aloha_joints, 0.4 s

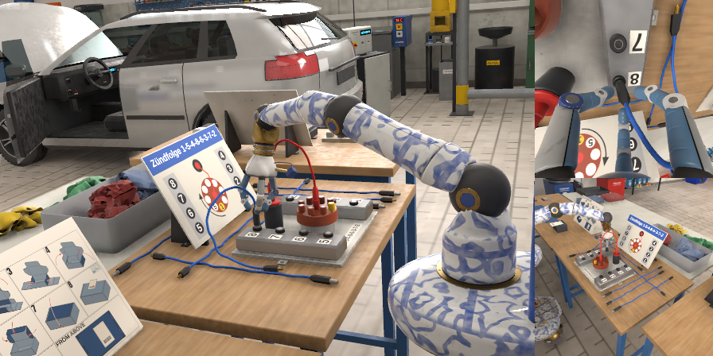R joints 18 63 -23 44 35 77 -97, 662 -230 944, 13 20 -97, 49 84 24, 33, tips 0 -25 147, 21 13 147, -21 12 147. Torso joints 544. Base. Camera -28 1111 1496, 42 -86 -30, -91 -41 -9
[0.318, 1.091, -0.395, 0.762, 0.610, 1.349, -1.694, 0.24, 0.000, -0.025, 0.147, 0.021, 0.013, 0.147, -0.021, 0.012, 0.147, 0.544, 0.000, 0.000, 0.000]

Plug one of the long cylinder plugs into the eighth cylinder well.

[0.311, 1.097, -0.390, 0.784, 0.610, 1.322, -1.700, 0.24, 0.000, -0.025, 0.147, 0.022, 0.013, 0.147, -0.021, 0.013, 0.147, 0.544, 0.000, 0.000, 0.000]
